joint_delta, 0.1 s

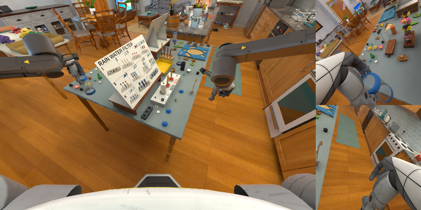R joints 103 71 -108 117 -110 85 -52, 538 -320 173, 0 0 -100, 50 -87 0, 27, tips 15 20 122, 17 81 124, 7 47 80, -11 44 71. L joints 82 90 -90 119 58 -59 79, 638 440 224, 0 -1 -100, -94 -34 1, 51, tips 13 -16 134, 26 -84 136, 7 -82 135, -11 -47 60. Torso joints 720. Base. Head 0 50. Camera 132 3 594, 64 0 -77, 0 -100 0

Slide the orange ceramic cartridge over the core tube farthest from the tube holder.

R500500500500500499499499t499500500m500500500r500500500 L500499500500500499500485t501483498i499509499m500507499r500501500 B498471523
